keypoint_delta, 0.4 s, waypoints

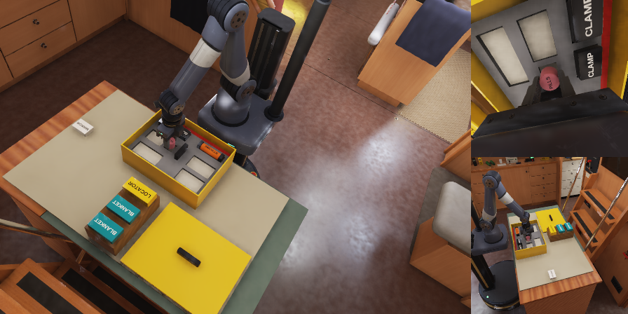R -44 1073 782, 1 100 0, 52 -1 86, 34. Base. Camera 1191, 16 81 56, 98 -19 0

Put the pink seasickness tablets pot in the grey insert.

R501510500502499506496500496 B501500500
